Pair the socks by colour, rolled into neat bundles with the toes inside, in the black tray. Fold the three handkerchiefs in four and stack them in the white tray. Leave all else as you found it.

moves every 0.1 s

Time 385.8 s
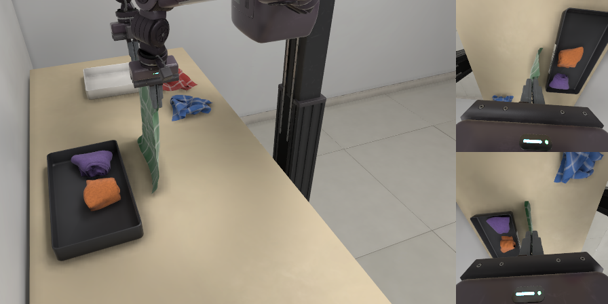C537 R428625540506599485593500537002e435532621 L454625475494599515407500463002e524536437

R517512507501500500500 L518512508499500500500
R518513507e499503500 L518513508
R518514508501499500500 L518514508499500499500
R518516508 L518516507
R518517508501500501500 L517517508499500500500
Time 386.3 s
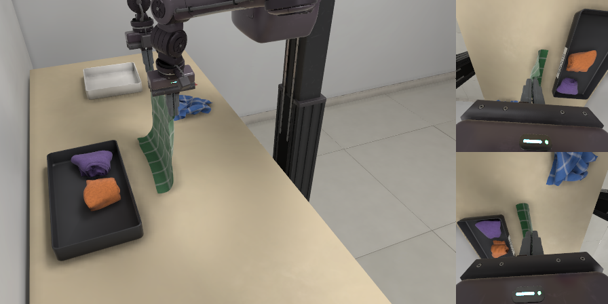C537 R436633544506599487593500538002e434535622 L463633478495599514407501463002e528539435

R517518508 L517518508498500500500e499504499
R517519507501500500500 L518519507
R517520508502500500500 L517519508499500499500e500511497
R517519508502500501500 L517519508499500499500e499516497
R518518507 L517518507498500500500e499515498
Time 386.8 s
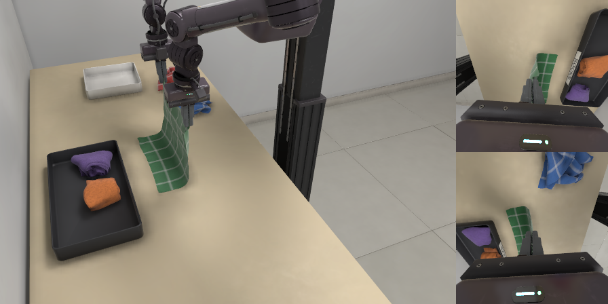C537 R446644548504599489593500537002e433540620 L473644482496599511407500463002e529545433

R518518507501500501500 L518518507e501515498
R517517508 L518517508499500499500e500515498
R517516507501500500500 L517516508499500499500e500513498
R517516508502500500500 L516516507498500500500
R516516508 L516516507498500500500
